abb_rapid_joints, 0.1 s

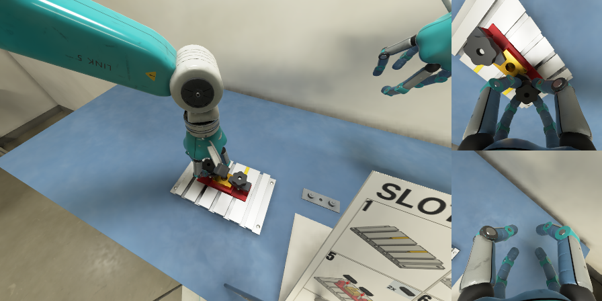R joints 57 82 -82 127 -139 61 21, 433 -376 243, 49 -11 -86, -53 -83 -20, 43, tips 0 -28 123, 28 0 123, 0 28 123, -28 0 123. L joints 70 13 -99 79 -107 63 -121, 366 11 79, -2 0 -100, -89 46 2, 26, tips 0 20 123, 20 0 122, 0 -20 122, -20 0 123. Torso joints 644. Base. Head -6 52. Camera 151 -8 411, 61 -6 -79, -10 -99 0
T_ROB_R: MoveAbsJ [57.5,82.4,-81.9,126.6,-138.9,60.5,20.9], vmax, fine, tool0;
T_ROB_R: g_MoveTo 42.8;
T_ROB_R: Set_thumb [0.0,-27.7,123.4];
T_ROB_R: Set_index [28.2,0.0,122.8];
T_ROB_R: Set_middle [0.0,28.5,123.2];
T_ROB_R: Set_ring [-27.6,0.0,122.7];
T_ROB_L: MoveAbsJ [70.0,12.6,-98.8,79.5,-106.8,62.8,-121.2], vmax, fine, tool0;
T_ROB_L: g_MoveTo 26.1;
T_ROB_L: Set_thumb [0.0,19.8,122.8];
T_ROB_L: Set_index [19.9,0.0,122.4];
T_ROB_L: Set_middle [0.0,-19.7,122.2];
T_ROB_L: Set_ring [-19.7,0.0,122.6];
Set_torso [643.9];
Set_base [0.0,0.0,0.0];
Set_head [-5.9,52.0];

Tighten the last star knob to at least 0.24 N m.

T_ROB_R: Set_index [28.3,0.0,122.8];
T_ROB_R: Set_middle [0.0,28.3,122.8];
T_ROB_R: Set_ring [-27.5,0.0,122.7];
T_ROB_L: MoveAbsJ [72.1,12.1,-101.4,79.4,-104.6,60.8,-147.1], vmax, fine, tool0;
T_ROB_L: g_MoveTo 11.4;
T_ROB_L: Set_thumb [0.0,4.6,115.3];
T_ROB_L: Set_index [0.0,0.0,111.5];
T_ROB_L: Set_middle [0.0,1.0,111.5];
T_ROB_L: Set_ring [0.2,0.0,111.6];
